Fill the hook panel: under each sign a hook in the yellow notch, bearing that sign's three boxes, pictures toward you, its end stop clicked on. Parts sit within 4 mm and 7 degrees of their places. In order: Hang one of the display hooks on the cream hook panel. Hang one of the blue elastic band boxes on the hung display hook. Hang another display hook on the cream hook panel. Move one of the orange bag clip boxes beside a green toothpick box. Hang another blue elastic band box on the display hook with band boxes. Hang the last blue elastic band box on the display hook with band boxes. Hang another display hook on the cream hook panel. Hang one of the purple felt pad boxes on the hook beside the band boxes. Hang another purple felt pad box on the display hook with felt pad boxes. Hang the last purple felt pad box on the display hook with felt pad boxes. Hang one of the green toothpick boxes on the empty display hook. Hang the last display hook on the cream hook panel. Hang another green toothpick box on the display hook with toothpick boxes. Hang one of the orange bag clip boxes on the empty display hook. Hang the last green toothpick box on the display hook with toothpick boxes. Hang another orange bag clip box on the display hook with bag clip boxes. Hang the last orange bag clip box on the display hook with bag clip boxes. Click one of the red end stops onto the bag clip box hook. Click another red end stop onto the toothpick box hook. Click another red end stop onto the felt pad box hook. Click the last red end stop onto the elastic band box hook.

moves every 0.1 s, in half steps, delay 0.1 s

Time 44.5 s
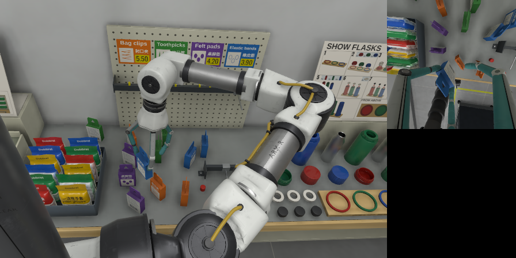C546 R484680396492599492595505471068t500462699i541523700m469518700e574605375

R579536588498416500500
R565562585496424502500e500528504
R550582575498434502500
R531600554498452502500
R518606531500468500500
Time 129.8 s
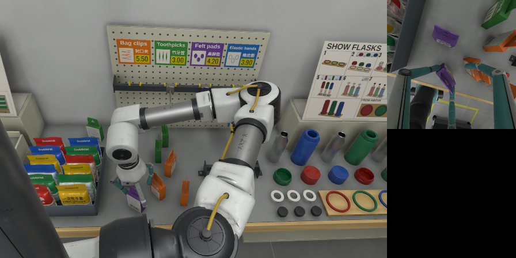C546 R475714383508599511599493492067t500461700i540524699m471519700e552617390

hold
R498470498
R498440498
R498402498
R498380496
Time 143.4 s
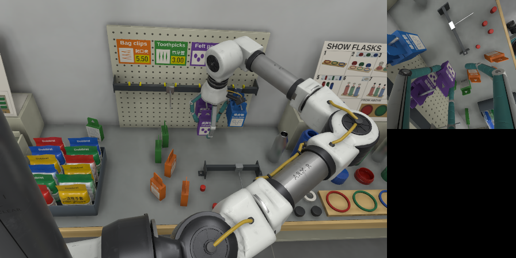C546 R529677432498599514418506443068t500462700i540524699m468518700e591608357

hold
hold
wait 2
R496494508496498498500
R493490520494498498500
R492490535494498498500
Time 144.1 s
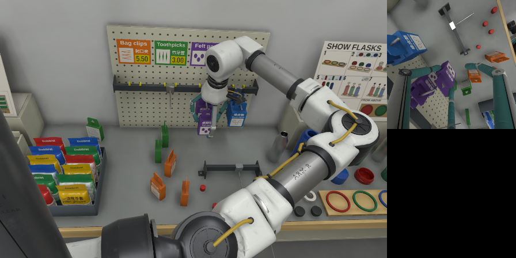C546 R529677432498599514418507443068t500462700i540524699m468518700e591608358

R492492542
R494494544
R496498540
R496502528
R497504512
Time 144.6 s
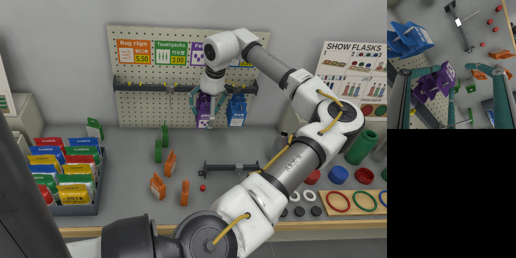C546 R528676441499599511419505442068t500462700i540524699m468518700e585606364

R498502502
hold
hold
Rt500493500m494503500
Rt500492501m493504501
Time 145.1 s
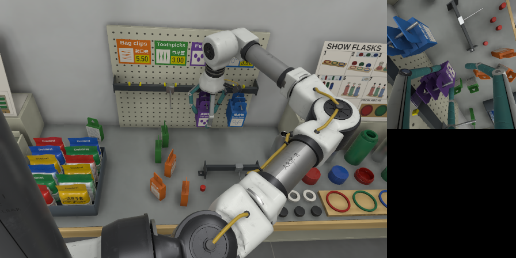C546 R528677443499599511419506442068t500462700i540524699m468518700e584606365

Rt500492501m493504501
Rt500494500m495504500
Rt500498499m497502499
Rt500500499m499501499
Rt500502500
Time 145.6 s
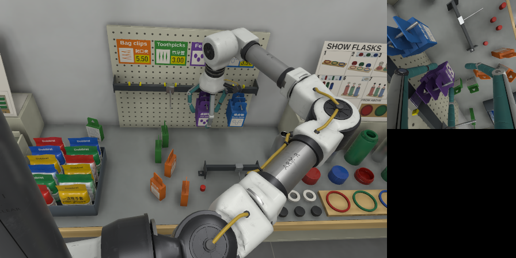C546 R527677443499599511419506442082t500452700i540524699m459523700e584606365

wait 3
R499484474
R497474448500496498500
R489470418500476492500
R480478401497450486500
R469494404495430480500e513494483
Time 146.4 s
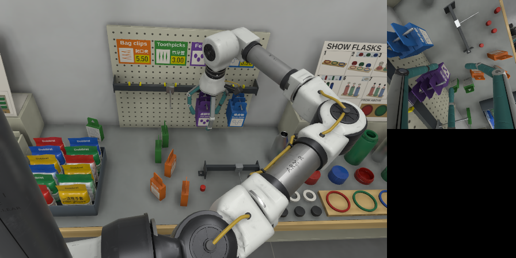C546 R527674436500599511421507439080t500453700i540524699m459523700e587606362

R459504414493420478500e498492500
R448510433491416476500e481484519
R439512449489414477500
R434512468487414477500
R431510480487414477500
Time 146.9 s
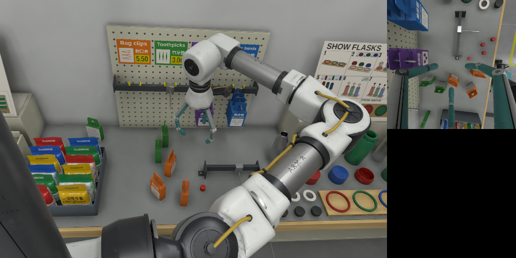C546 R519675420509599509467512406080t500453700i540524699m459523700e586603363

R429510488485414479500
R429510492483414479500e431482556
R430510494481416479500
R432510498479416479500
R432514502477416479500
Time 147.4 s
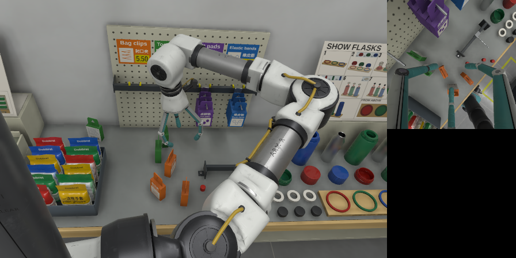C546 R506678417520598507531501405080t500453700i540524699m459523700e571599376

R434518510475416479500
R435522518473416481500
R437526524473418481500e412504543
R442530533471418482500
R444536543469420482500
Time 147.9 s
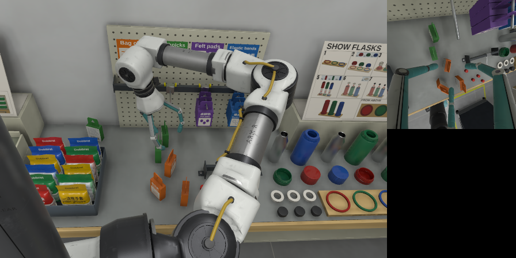C546 R493682420531595505578477442080t500453700i540524699m459523700e552599387

R451540553469422484500
R459542558471430486500
R469536552475444487500
R478528541483460491500
R485514525492476494500
